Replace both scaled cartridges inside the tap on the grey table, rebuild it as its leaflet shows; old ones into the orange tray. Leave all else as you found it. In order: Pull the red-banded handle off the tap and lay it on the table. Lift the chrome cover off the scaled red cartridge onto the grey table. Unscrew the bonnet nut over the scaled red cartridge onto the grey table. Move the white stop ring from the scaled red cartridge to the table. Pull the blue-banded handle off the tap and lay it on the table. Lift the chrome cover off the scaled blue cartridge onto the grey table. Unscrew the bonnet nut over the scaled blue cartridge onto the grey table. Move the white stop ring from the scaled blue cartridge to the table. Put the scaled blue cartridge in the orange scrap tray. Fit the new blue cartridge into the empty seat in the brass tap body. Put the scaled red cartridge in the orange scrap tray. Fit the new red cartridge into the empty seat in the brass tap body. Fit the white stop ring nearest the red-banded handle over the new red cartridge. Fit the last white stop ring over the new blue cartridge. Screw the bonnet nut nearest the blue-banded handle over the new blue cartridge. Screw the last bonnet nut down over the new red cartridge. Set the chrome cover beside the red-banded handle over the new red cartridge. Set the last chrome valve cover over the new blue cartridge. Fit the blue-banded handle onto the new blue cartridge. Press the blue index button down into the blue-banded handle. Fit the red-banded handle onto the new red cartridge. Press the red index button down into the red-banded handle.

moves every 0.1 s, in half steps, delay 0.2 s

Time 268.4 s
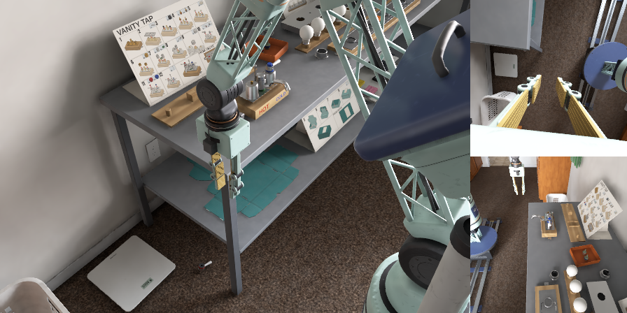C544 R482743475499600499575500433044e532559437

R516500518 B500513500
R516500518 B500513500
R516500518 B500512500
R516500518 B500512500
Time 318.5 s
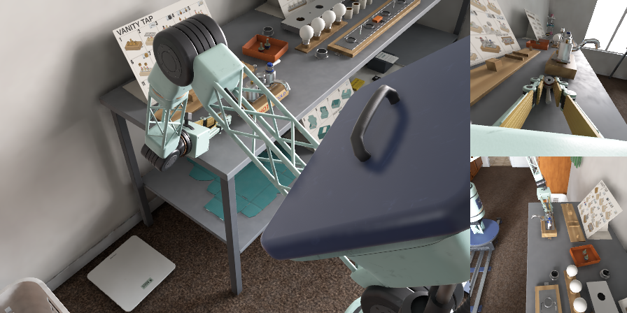C544 R476755566550530581585500447027e471623460

R485460463505504496500
R481470458512508490500
R476482455519510486500
R472490456524512482500
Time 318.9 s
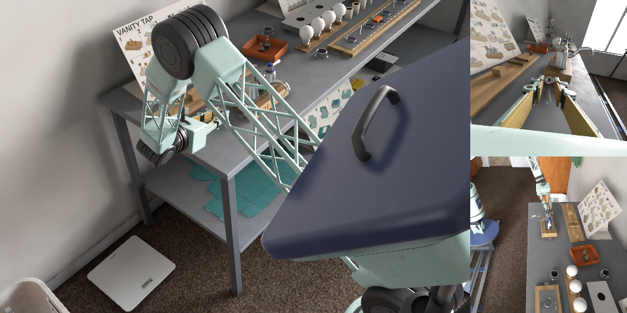C544 R474746561550530581585501447027e471616455

R475494466522512483500
R482498476519510486500
R492500488
R496502495508500498500
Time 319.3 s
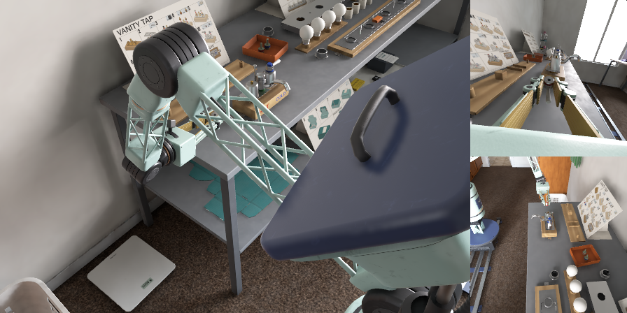C544 R469743552558515580581500441027e461625451

R500500500513502515500
R500502500524504532500
R502500499537506548500
R500500500544506558500
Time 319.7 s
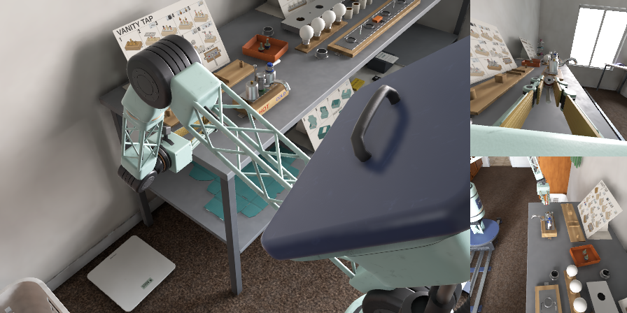C544 R468743550560508580579506439027e458630451

R500500500550506564500
R500500500551508566500
R500500500551508566500
R500500500551508566500
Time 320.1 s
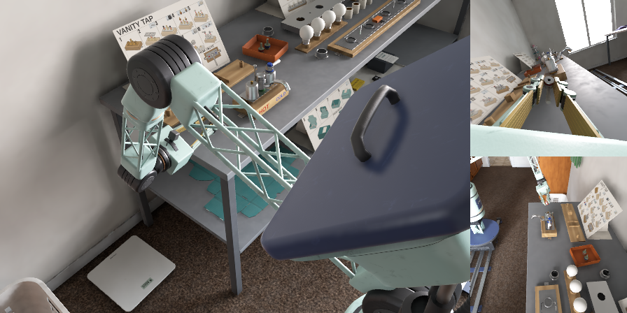C544 R468743550560508579564554446027e458630451

R500500500551506566500
R500500500551506566500
R500500500551508566500
R500500500549508567500
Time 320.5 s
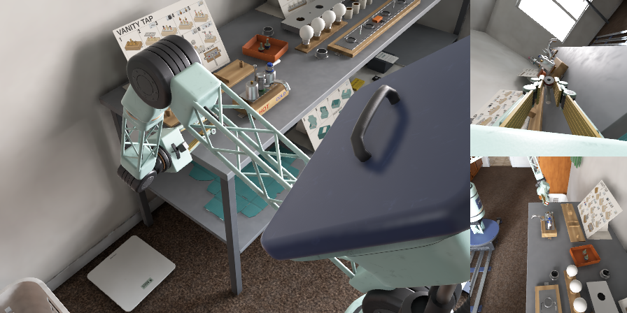C544 R468743550560508579525592471027e457630451

R500500500551508566500
R500500500551508566500
R500500500551508566500
R500500500551508566500
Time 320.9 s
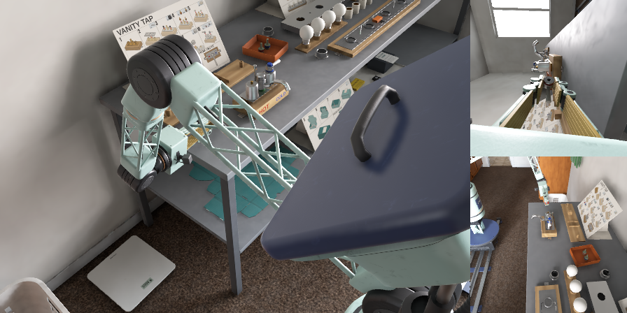C544 R468743550560509579476597508027e458630451

R500500500551506566500
R500500500551506566500
R500498500551506566500
R500500500547508561500
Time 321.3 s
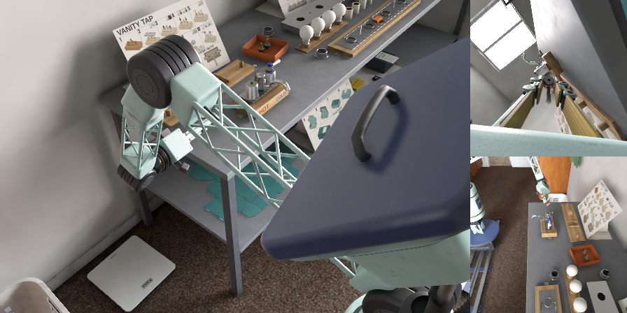C544 R468743550561509579437565541027e458630451

R500500500530506539500
hold
hold
R500500500500498500500
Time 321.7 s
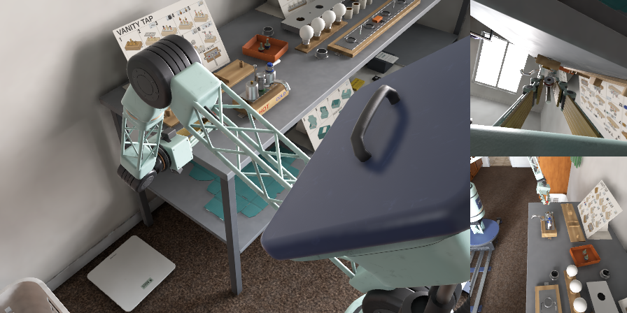C544 R468743550561509579421519558027e458630451

hold
R500500500501500502500
hold
R500500500503502503500
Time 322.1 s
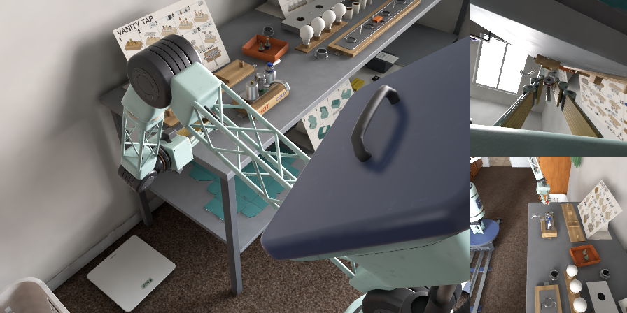C544 R468743550560509580420518558027e458629451

R500500500513502515500
R500502500521502527500
R500514500516502520500
R500530500
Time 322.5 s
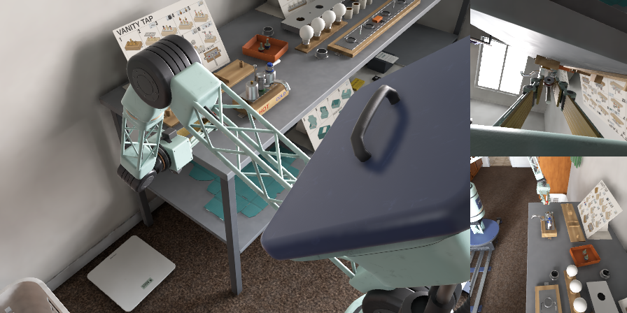C544 R468743550560509579420512559027e458630451

R500546500
R500552500
R500544500
R500528500
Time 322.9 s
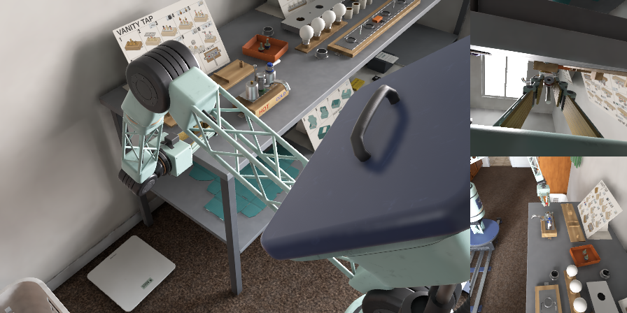C544 R468748550561508579421500561027e456635452

R502514499499498502500
hold
hold
hold
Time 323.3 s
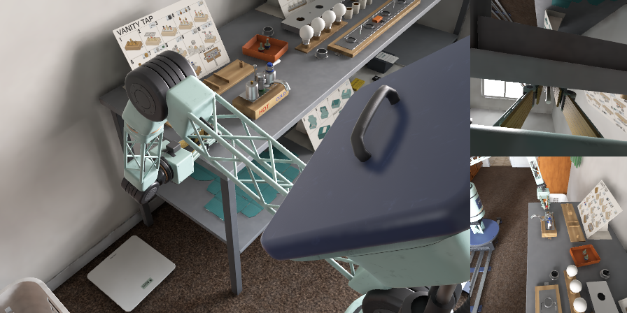C544 R468755550560508579420500560027e454640454

R500500500
R500504500
R500506500
R500506500
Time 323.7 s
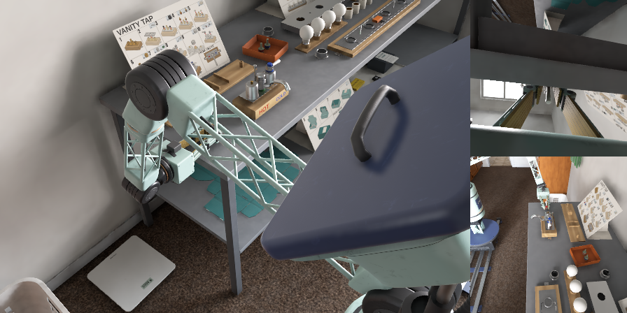C544 R468755550560509580420500560027e454640454

R500504500
R500504500
hold
hold
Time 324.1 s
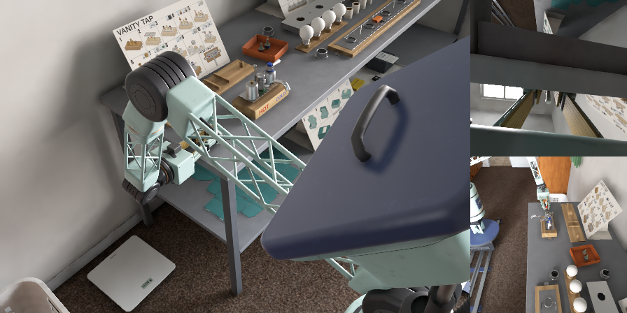C544 R468757550560509580420500560027e454641454

R500500500500500500510
R500500500500500500503
R500500500500500500517
hold
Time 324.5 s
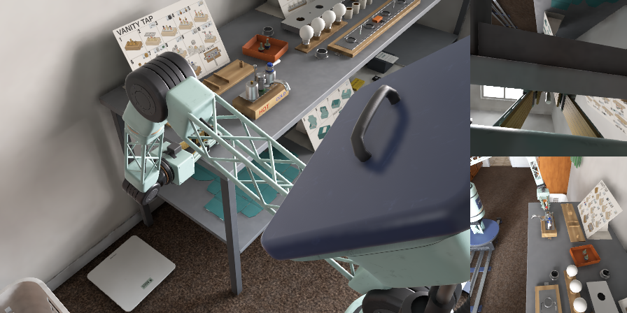C544 R468757550560509580420500560027e454641454

hold
hold
hold
hold
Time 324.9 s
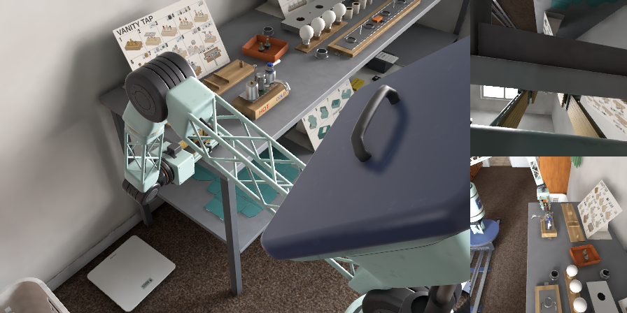C544 R468757550560509580420500560044e454641454

R499494498493502506500
R498486499485502513500
R499482498477500519500
R500486500469500524500
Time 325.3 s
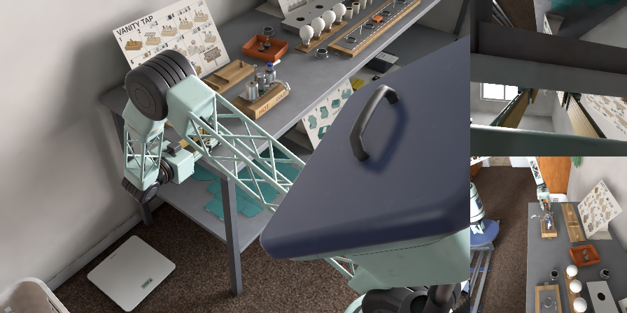C544 R468756550560512579421500561044e454640454

R500488500466502527500
R498492499464502527500
R499496498464500527500
R499496498466500527500
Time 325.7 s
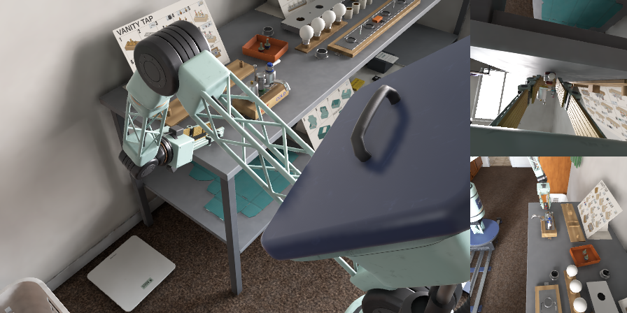C544 R468754550557537574421499561044e463622451

R500496500466500527500
R498498501464502527500
R502496501465502529500
R501498502465500529500
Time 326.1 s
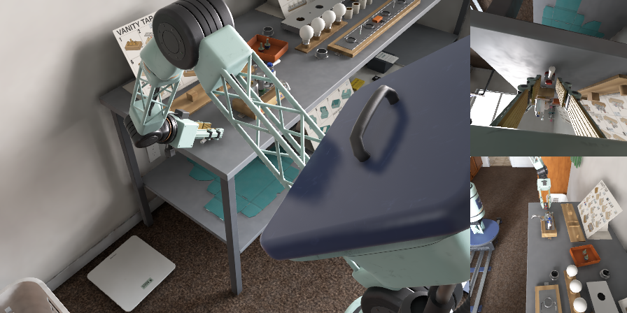C544 R467753550548562562421500561044e475606450

R502498499467500529500
R501500502466500527500
R501500502466500527500
R502500501464500527500
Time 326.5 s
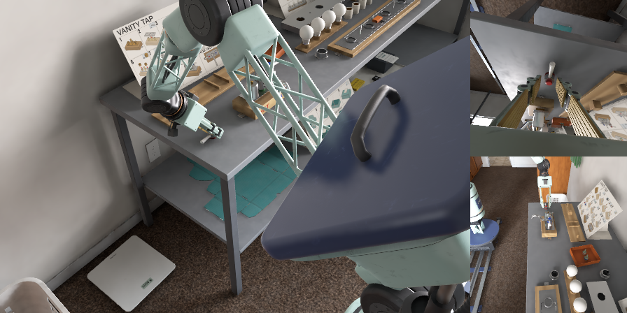C544 R467753550535582545422500562044e488596452

R502500501465502529500
R505500503467502529500
R505502503466500527500
R502502501466500527500
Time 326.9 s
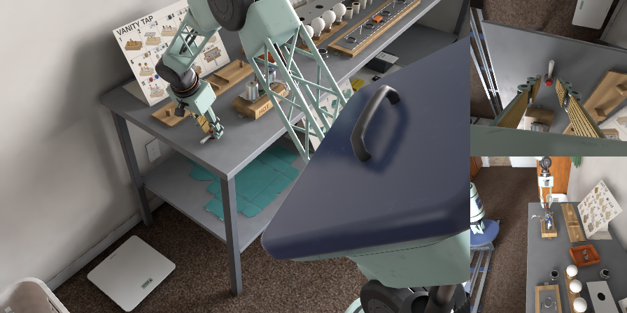C544 R468752550519595524422500563044e500592458

R502504501469500524500
R502502499478500519500
R502504499487500512500
hold
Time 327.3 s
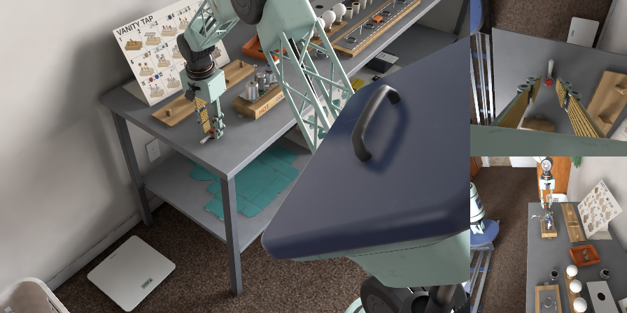C544 R468752551503600504422500562044e510594466

hold
R499500498
R499500498
R499506498
R500512500
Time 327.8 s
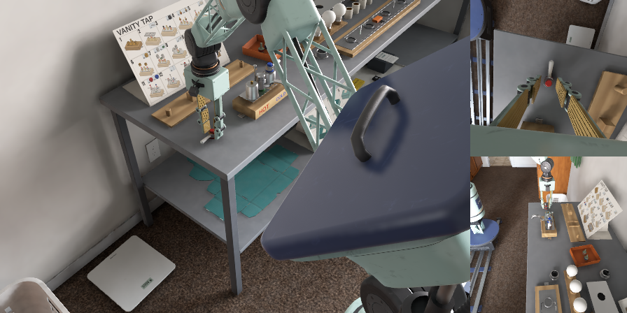C544 R468752551500600500422500563044e513596469

R500512500
R500508500
hold
R500502500500500500479
